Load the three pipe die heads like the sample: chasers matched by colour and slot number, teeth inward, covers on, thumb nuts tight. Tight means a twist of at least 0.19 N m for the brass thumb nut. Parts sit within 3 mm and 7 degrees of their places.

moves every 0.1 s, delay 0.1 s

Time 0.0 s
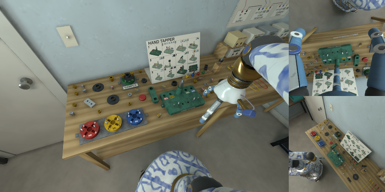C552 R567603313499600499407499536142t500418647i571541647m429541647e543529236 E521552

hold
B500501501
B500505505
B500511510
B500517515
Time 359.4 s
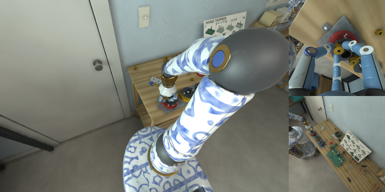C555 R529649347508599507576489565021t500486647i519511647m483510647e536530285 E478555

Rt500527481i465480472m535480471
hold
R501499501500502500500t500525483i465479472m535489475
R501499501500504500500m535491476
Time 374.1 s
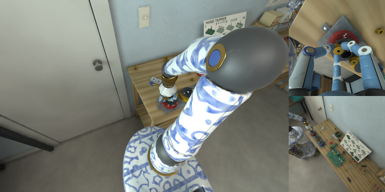C555 R529649347508599506578490562017t500487645i517509646m486510646e535530285 E478555

R500499500500517500500
R500500501500516500500i462483471m533477471
R500499501500509500500
R500499501i461486471m531476472
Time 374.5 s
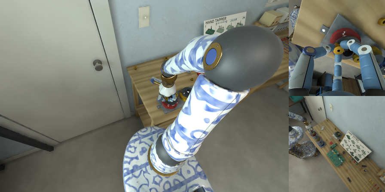C555 R529649347509599504590490543017t500487645i519506646m488511646e534530287 E478555

hold
Ri460487471m532481473
R500500501500503500500
R500500501500511500500
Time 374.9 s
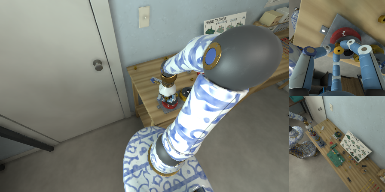C555 R529649347509599504591490541016t500487645i519506646m487506646e534530287 E478555

R500499502500515500500i459488471
R500499502500510500500
R500500502501504500500t501525484i458490471
hold
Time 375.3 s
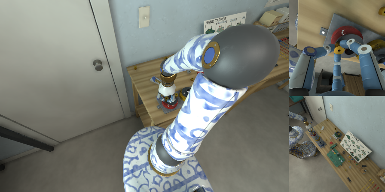C555 R529649347510599502596490527016t500487645i520505646m488509646e534530288 E478555

Rt501524484i457491470m531479472
R501499502500504500500
R501499502500512500500
R500499503500515500500t501524484i456492470m531478472
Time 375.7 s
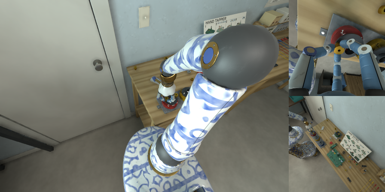C555 R529649347510599503596490525016t500487645i520505646m488509646e534530287 E478555

R501499503500510500500t501524485i456494470m530477472
Rt501523485i456494470m531475472
Rt501523485i457496470m531474471
R502500500500501500500t501523485
Rt502523485
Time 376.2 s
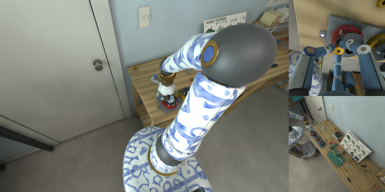C555 R529649347510599501599490512016t500487645i518504645m486511646e534530289 E478555

R502500500500504500500t502523485i457497470m531473470
R502500500500512500500t502523486i456497470
R502500500500515500500t502522486i456498470
R502500500500510500500t502522486m530472470
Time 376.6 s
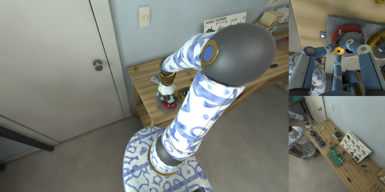C555 R529649347510599500599490502016t500488645i518503645m487512646e534530289 E478555

Rt502522486i455500470m530470470
Rt502522486i455501470
Rt502522487i454502470m529469470
R505499497t501511494i469494481m516496489
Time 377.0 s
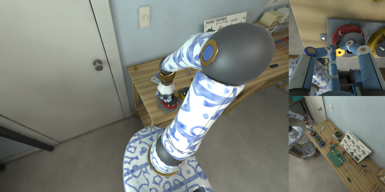C555 R528649348510599500599490497009t500490643i516505645m492492639e535531290 E478555

R506497492t500497502i502497500m498509505
R505496491t500494503i507500502m493519509
R505496492500499499500t500495502i508501502m493520508
R504498496500498499500t500497500i505501500m495518505
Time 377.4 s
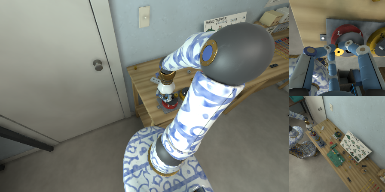C555 R528648348510599500599490496014t500487645i518503646m487494642e534530289 E478555

R503499499500497500500t500498499i502501499m497513502
R502500500499493500500t500492500i504506499m493509500
R501500499500487500500t500490500i505508500m494508500e503501498
R500500499500480500500t500490501i503509501m496504501
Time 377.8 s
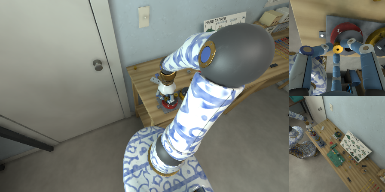C555 R529648347511599500599489505028t500480645i523506645m480510646e533530288 E478555

R501500499500472500500t500496501i499505501
R500501499500465500500m500499500
R501502499500463500500
R501502499500468499500e505500496
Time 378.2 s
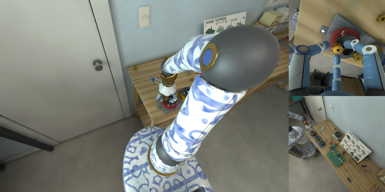C555 R529648347509599505588490546036t500474646i523513646m478513647e533530286 E478555

R500502499500483500500
R500500500500495500500
hold
hold
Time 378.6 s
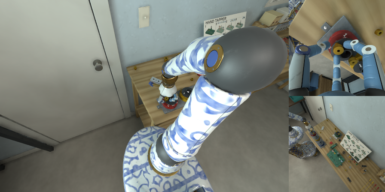C555 R529649347508599507576489565036t500474646i523513646m478513646e534530285 E478555

Rt500503500i497498500m503498500
Rt500504500i496498500m504498500
R500500500i496498500
Rt500504500i496498500m504498500
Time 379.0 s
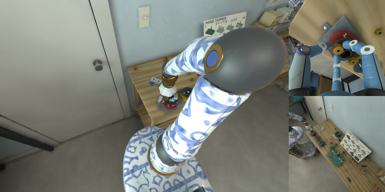C555 R529649347508599507576489565031t500476646i521512646m480512646e534530285 E478555

Rt500504500i496498500m504498500
Rt500504500i500501500m504498500
Rt500504500i500501500m504498500
Rt500504501m499500500
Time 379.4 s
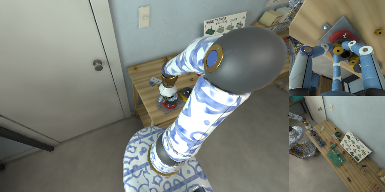C555 R529649347508599507576489564023t500482646i519511647m484510647e534530285 E478555

Rt500504501m499500500
Rt500502499i496498498m504497498
Rt500511493i483490491m518489490
Rt500517489i476485485m525485484
Rt500520488i474484483m527485482
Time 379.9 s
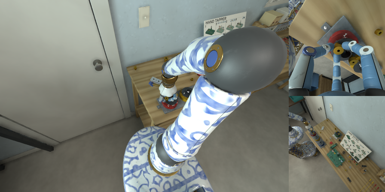C555 R529649347508599507576489564020t500485646i518511646m485509646e534530285 E478555

R500500500500502500500t500519489
R500500501500506500500
R499500501500510500500i474486484
R499500501500513500500t500520488i472485482m527485481
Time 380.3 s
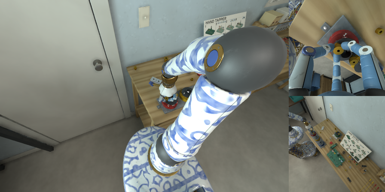C555 R529649347508599507578489561018t500486645i518509646m486508646e534530285 E478555

R499500501500516500500t500523486i469484478m530483477
R499500501500516500500t500525484i466483475m533482474
Rt500525484i463483473m534483473
R500499502500503500500i462484473
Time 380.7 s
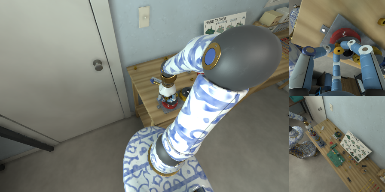C555 R529649347510599504589489544016t500487645i519507646m487507646e534530287 E478555

Ri462485473
hold
R500499502501504500500
R500499502501512500500
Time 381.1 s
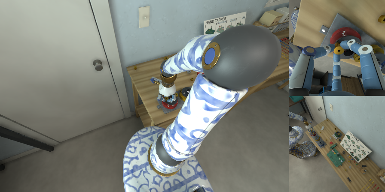C555 R529649347510599504590489542016t500487645i519507646m487507646e534530287 E478555

R500499502500515500500i462487473m532481473
R500499503500510500500
Ri460490473
R500499503
